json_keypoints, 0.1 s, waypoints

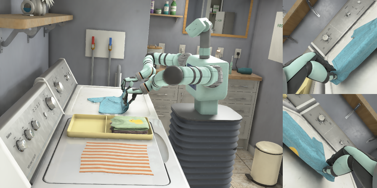R 472 -183 39, 35 -2 -94, 94 -5 35, 0, tips 13 31 105, 18 43 106, 3 43 105. L 487 106 39, 34 -2 -94, -94 5 -34, 0, tips 13 -30 105, 18 -42 105, 3 -41 105. Base. Camera 676 1701 529, -16 -95 -26, -99 15 8
{"right": {"points": [430.4, -181.2, 151.8, 462.5, -182.5, 35.7, 481.2, -183.5, 42.6], "thumb": [12.7, 31.0, 105.1], "index": [18.1, 42.8, 105.7], "middle": [2.8, 43.1, 105.3]}, "left": {"points": [446.3, 107.6, 152.2, 477.3, 106.2, 35.8, 496.1, 105.1, 42.6], "thumb": [12.5, -30.0, 105.0], "index": [18.5, -41.8, 105.4], "middle": [3.1, -40.6, 104.7]}, "base": [0.0, 0.0, 0.000]}

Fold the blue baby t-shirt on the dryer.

{"right": {"points": [409.9, -179.8, 131.4, 441.8, -181.2, 15.2, 460.8, -182.2, 22.2], "thumb": [18.7, 71.5, 80.3], "index": [13.7, 14.7, 88.6], "middle": [4.7, 29.3, 96.7]}, "left": {"points": [425.3, 109.2, 131.7, 456.1, 107.9, 15.3, 474.9, 107.0, 22.1], "thumb": [18.1, -69.9, 80.3], "index": [13.8, -14.9, 88.5], "middle": [4.1, -28.9, 96.6]}, "base": [0.0, -0.4, -0.001]}
